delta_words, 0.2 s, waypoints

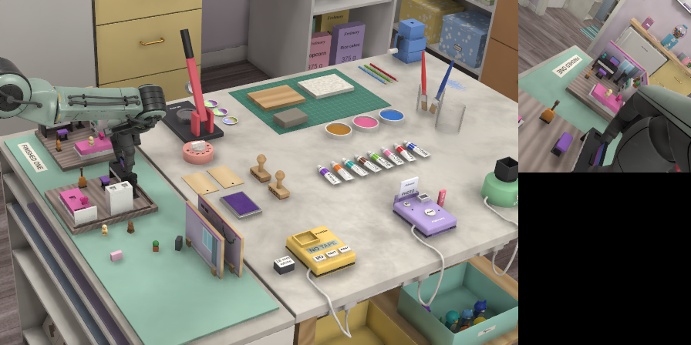R -277 1093 1787, -1 100 8, -50 -7 86, 18, tips 19 30 149, 20 81 150, 8 53 80, -13 50 71. Camera 1951, 3 53 85, 100 -5 0

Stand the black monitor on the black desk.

R right 1 down 3 away 3 tipnear 3 tipleft 1 close 15t501505499i501495499m500500500r500500500
